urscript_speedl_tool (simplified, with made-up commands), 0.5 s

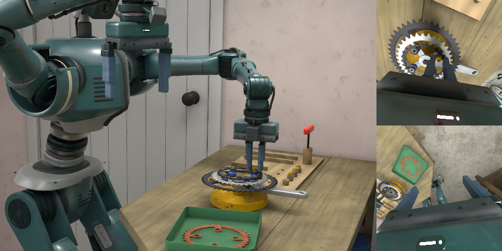R -91 133 996, 0 100 1, -74 0 -67, 110. L 182 390 1398, 0 100 0, 94 0 -35, 19. Base. Camera 1339, 0 20 98, 100 -1 0

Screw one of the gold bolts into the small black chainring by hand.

right: speedl(in_tool([0.000, 0.000, 0.000, 0.00, 0.00, 0.00]), a=5)
right: rq_move(0)
left: speedl(in_tool([0.000, 0.000, 0.001, 0.00, 0.00, -0.09]), a=5)
left: rq_move(255)
set_base([0.000, 0.000, 0.000])
